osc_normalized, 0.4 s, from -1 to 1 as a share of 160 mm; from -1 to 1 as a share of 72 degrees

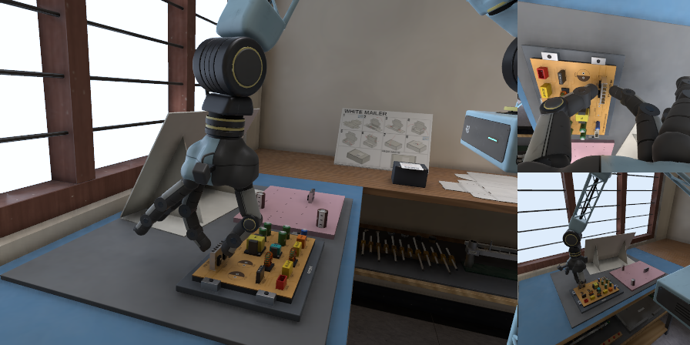R 584 349 84, 5 0 -100, 99 10 5, 19, tips 0 -22 176, 30 121 160, 0 20 178, -30 123 159. Base. Camera 346 827 330, 33 -92 -23, -94 -35 6

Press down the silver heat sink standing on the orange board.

[0.096, -0.037, 0.064, 0.008, -0.032, -0.027, 0.74, 0.000, 0.000, 0.000, 0.000, 0.000, 0.000, 0.000, 0.000, 0.000, 0.000, 0.006, -0.006, 0.000, 0.000, 0.000]
